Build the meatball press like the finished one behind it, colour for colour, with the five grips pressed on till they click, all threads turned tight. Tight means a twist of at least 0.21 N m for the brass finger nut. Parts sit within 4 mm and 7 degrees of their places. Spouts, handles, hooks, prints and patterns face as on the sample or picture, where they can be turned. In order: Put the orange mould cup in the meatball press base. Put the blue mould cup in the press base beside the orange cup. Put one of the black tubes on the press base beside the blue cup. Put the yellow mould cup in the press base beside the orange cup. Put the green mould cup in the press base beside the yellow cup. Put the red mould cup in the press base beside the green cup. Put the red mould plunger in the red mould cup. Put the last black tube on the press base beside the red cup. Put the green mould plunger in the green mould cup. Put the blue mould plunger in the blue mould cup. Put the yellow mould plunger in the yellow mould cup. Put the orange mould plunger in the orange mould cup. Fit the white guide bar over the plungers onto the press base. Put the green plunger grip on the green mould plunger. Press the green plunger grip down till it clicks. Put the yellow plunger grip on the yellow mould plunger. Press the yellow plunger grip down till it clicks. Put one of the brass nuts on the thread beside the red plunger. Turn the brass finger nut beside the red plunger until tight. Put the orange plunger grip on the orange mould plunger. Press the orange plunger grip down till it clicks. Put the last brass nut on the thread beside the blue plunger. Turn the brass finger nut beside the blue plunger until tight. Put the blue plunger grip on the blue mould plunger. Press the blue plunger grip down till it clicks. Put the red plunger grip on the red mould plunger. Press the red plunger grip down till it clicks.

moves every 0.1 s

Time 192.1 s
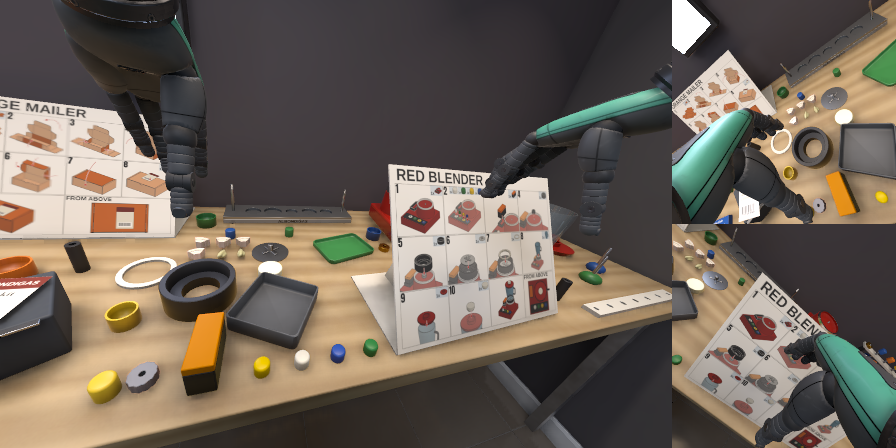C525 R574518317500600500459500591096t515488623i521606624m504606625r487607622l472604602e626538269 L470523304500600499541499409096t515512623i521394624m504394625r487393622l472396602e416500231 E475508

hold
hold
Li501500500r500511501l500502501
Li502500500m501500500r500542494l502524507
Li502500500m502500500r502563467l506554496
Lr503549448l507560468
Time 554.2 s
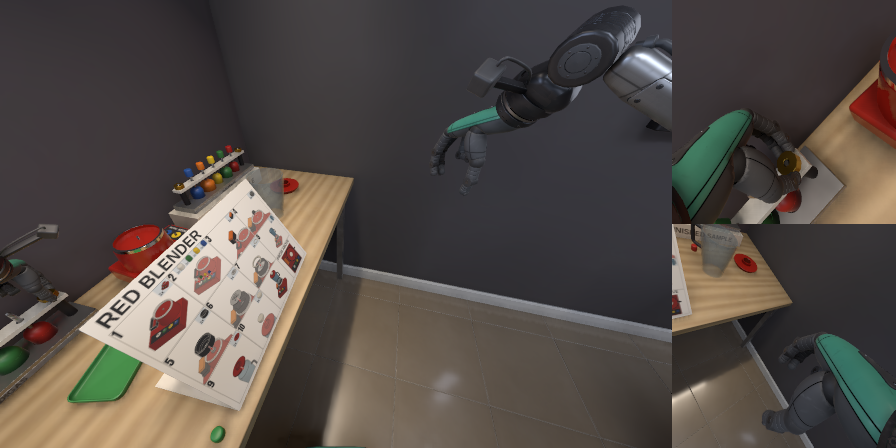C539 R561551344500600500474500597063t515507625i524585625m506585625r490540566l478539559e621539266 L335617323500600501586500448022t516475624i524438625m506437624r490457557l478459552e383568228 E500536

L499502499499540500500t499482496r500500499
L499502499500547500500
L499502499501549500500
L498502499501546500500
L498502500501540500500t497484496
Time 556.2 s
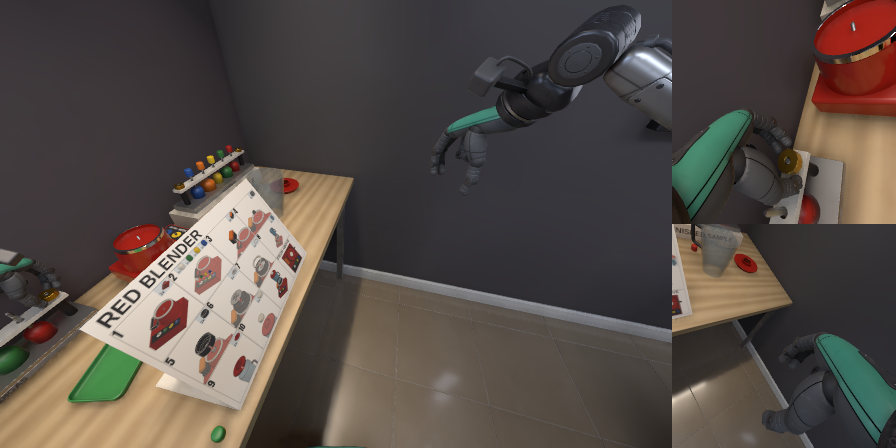C539 R561551344500600500474500597063t515507625i524585625m506585625r490540566l478539559e622539266 L336617323500600499550499414037t516480625i524427625m506428625r490459561l479461556e383568226 E500536

L499499501500445500500r500500502l500500502e508515515
L500500501500447500500t499500500r500500502
L500500501500452500500r500500502l501500502
L500500500499457500500r500500502
L500500500499460499500r500500502
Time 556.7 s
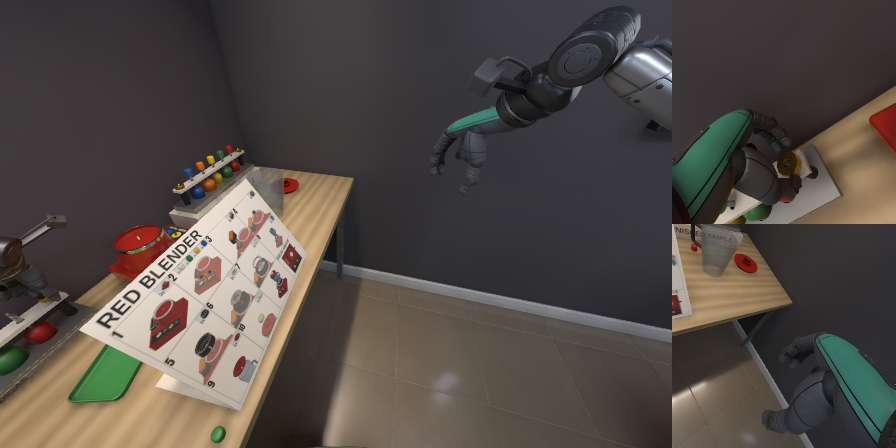C539 R561551344500600500474500597063t515507625i524585625m506585625r490540566l478539559e622539266 L335617323500600500598500481037t515479625i524427625m506427626r490459564l479461559e387573236 E500536

L501500500499461499500r500500502l500500501
L501500500499462499500
L501500501499463500500r500501501
L502500501499464500500
L502501500499467500500
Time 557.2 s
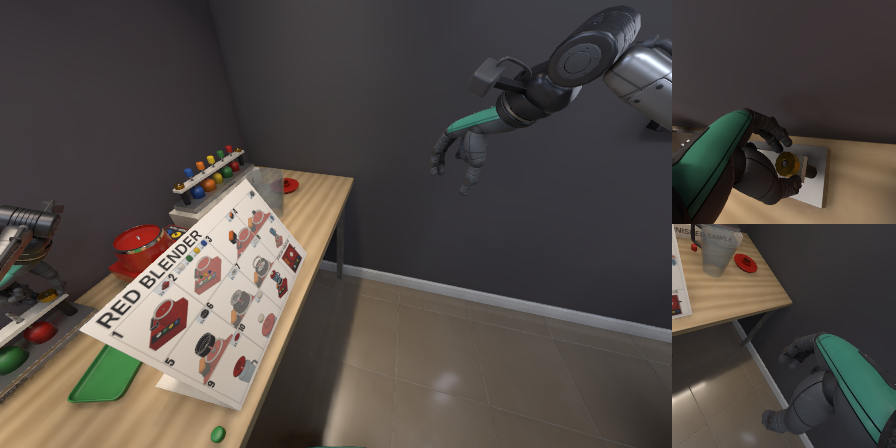C539 R561551344500600500474500597063t515507625i524585625m506585625r490540566l478539559e622539266 L335617323500600500590500544037t515479625i524427625m506427626r490460566l479461560e394574256 E500536

L501501500500475500500
L501501500500484500500
hold
hold
L500501500500500499500
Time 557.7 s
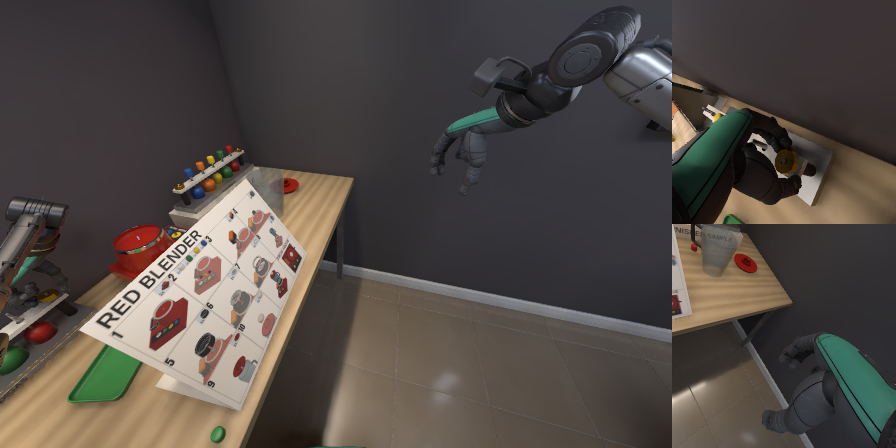C539 R561551344500600500474500597063t515507625i524585625m506585625r490540566l478539559e622539266 L335617323500600500575500566037t515479625i524427625m506428625r490460566l479461560e397570265 E500536

hold
L500501500
L500501500500500500500
L500501498
L500501497
L500501496
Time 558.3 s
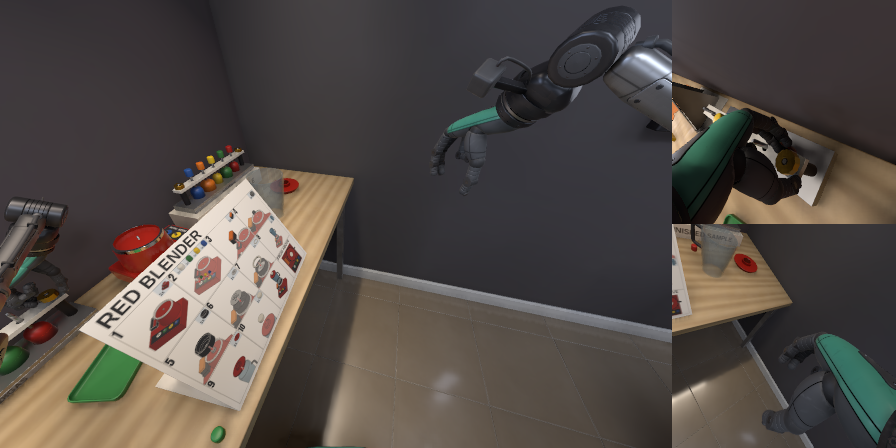C539 R561551344500600500474500597063t515507625i524585625m506585625r490540566l478539559e622539266 L335617322500600500575500566037t515479625i524427625m506428625r490460566l479461560e397570265 E500536

hold
hold
Lt500497500i500502500m500501500
Lt500494500i500505500m500504500
Lt500494500i500505500
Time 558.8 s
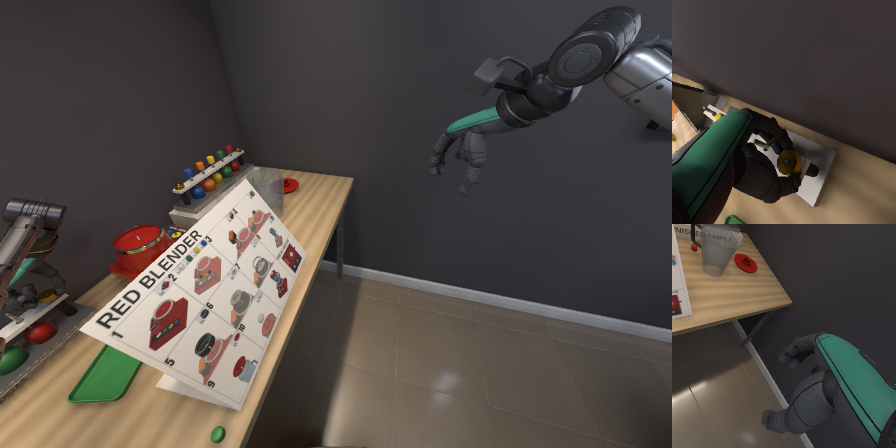C539 R561551344500600500474500597063t515507625i524585625m506585625r490540566l478539559e622539266 L335617322500600500575500566033t515477625i524429625m506430625r490460566l479461560e397571264 E500536

Lt500499500i500505500m500504501
Lt500497499i500502500m500501500
Lt500492498i500502499m500501499r500500499l500500499
Lt501490498i499502499m500502499r500500498l500499498
L500500500500504501500t501489498i499503499r500500497l501500497
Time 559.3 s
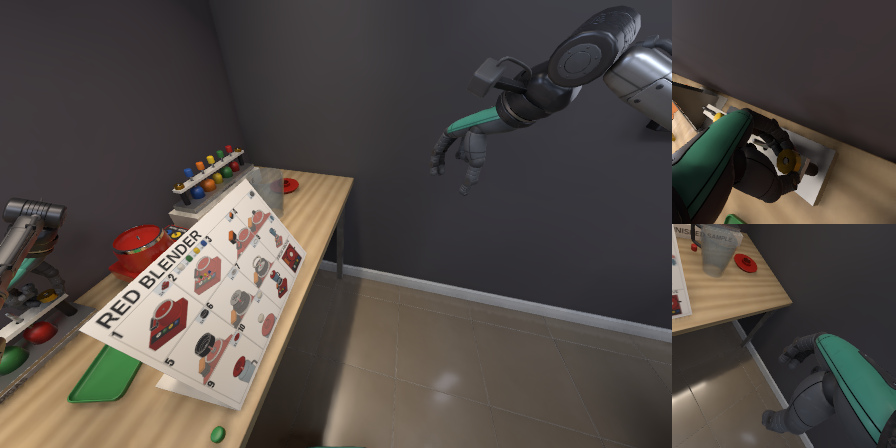C539 R561551344500600500474500597063t515507625i524585625m506585625r490540566l478539559e622539266 L336617322500600500576500566026t515474624i524433625m506434624r490460564l479461558e397571264 E500536

L499500500500510501500t501489498m500503500r500500497l501500497
L499500499500520500500t501489498i499506499m500503499r500500497
L498500498500528500500t500488497m500505498r500500497l500500498
L498500498500533500500t499487496i500506498m500505498l500499498e483506459
L498500498500536501500t498485496i500506498m500505498r500499498l500499498
